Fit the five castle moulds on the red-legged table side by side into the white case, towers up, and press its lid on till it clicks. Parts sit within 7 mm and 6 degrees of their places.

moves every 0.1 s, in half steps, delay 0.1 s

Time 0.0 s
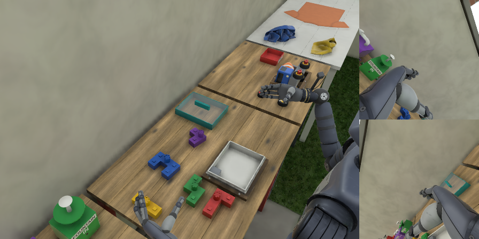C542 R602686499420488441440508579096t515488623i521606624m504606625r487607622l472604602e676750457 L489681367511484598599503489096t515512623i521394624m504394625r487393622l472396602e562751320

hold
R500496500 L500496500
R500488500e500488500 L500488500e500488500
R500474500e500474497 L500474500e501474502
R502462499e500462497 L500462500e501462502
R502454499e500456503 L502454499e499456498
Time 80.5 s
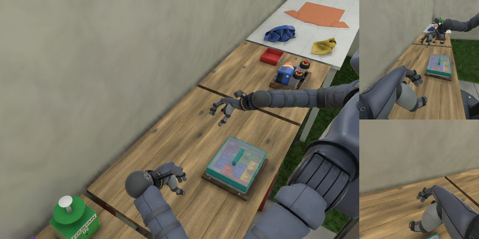C542 R542712489446582480466500594060t515509625i524584626m506584625r490540566l479539559e654688496 L504696389553584502504500400034t515478624i524429625m506429625r490459565l479461560e524675303

hold
hold
hold
R500500500500502500500
Re498496504
hold
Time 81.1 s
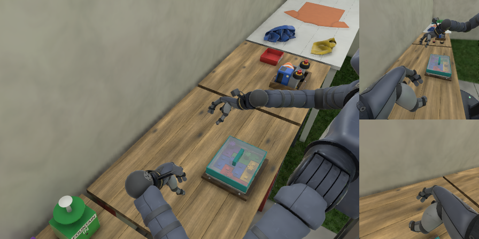C542 R541712491445582482469500595060t515509625i524584626m506584625r490540566l479539559e652689495 L504696389554584502504500400034t515478624i524429625m506429625r490459565l479461560e524675303

hold
hold
hold
hold
hold
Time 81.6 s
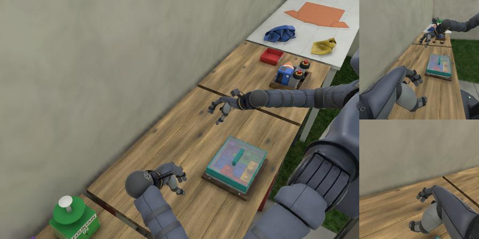C542 R541712491445582482470500595060t515509625i524584626m506584625r490540566l479539559e652688496 L504696389554584502504500400034t515478624i524429625m506429625r490459565l479461560e524675303

hold
hold
hold
hold
hold
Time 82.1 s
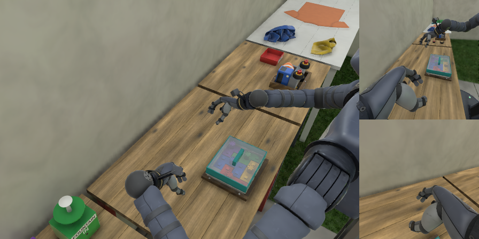C542 R541712491445582482470500595060t515509625i524584626m506584625r490540566l479539559e652688496 L504696389554584502504500400034t515478624i524429625m506429625r490459565l479461560e524675303

done
